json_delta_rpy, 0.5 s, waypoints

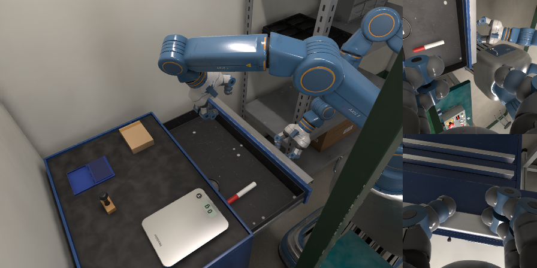R 349 210 55, 12 65 -75, -99 3 -13, 30, tips 0 -27 116, 15 26 118, -11 25 116. L 410 471 392, -3 -54 -84, 1 -84 54, 49, tips 0 37 108, 15 -35 110, -16 -35 110. Camera -116 837 902, 61 -35 -71, -54 -84 -6

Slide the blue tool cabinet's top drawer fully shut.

{"right": {"position": {"x": -0.7, "y": 114.9, "z": 0.8}, "rotation": {"roll": 0.1, "pitch": -0.1, "yaw": -0.3}, "grip": 0.27, "thumb": {"thumb_x": 0.0, "thumb_y": 0.1, "thumb_z": 0.0}, "index": {"index_x": 0.0, "index_y": 0.5, "index_z": -0.1}, "middle": {"middle_x": -4.2, "middle_y": 1.8, "middle_z": 2.0}}, "left": {"position": {"x": 0.3, "y": 1.5, "z": -1.0}, "rotation": {"roll": 0.0, "pitch": 0.1, "yaw": 0.0}, "grip": 0.44, "thumb": {"thumb_x": 0.0, "thumb_y": 0.4, "thumb_z": 0.1}, "index": {"index_x": 0.0, "index_y": -0.3, "index_z": 0.1}, "middle": {"middle_x": 0.0, "middle_y": -0.3, "middle_z": 0.1}}}
